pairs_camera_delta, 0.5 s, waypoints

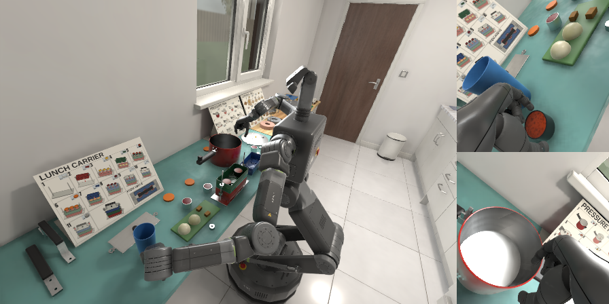R 79 -116 1314, -9 85 52, -83 -35 43, 31, tips 14 15 125, 15 78 126, 6 44 74, -10 40 66, -21 39 60. L -232 398 715, -9 86 51, 47 49 -74, 37, tips 15 -11 124, 15 -82 126, 6 -44 74, -10 -40 66, -21 -39 59. Base. Camera 764, 9 -85 -51

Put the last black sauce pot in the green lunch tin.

R: position x=+0 y=+0 z=+0 grip=-1 thumb thumb_x=+0 thumb_y=+0 thumb_z=+0 index index_x=+0 index_y=+0 index_z=+0 middle middle_x=+0 middle_y=+0 middle_z=+0 ring ring_x=+0 ring_y=+0 ring_z=+0 little little_x=+0 little_y=+0 little_z=+0 | L: position x=+0 y=+1 z=+1 rotation rx=+0.0 ry=-0.1 rz=+0.0 grip=-9 thumb thumb_x=+0 thumb_y=-6 thumb_z=+0 index index_x=+0 index_y=+7 index_z=+0 middle middle_x=+0 middle_y=+0 middle_z=+0 ring ring_x=+0 ring_y=+0 ring_z=+0 little little_x=+0 little_y=+0 little_z=-1 | base forward=+0 left=+0 turn_left=+0.0
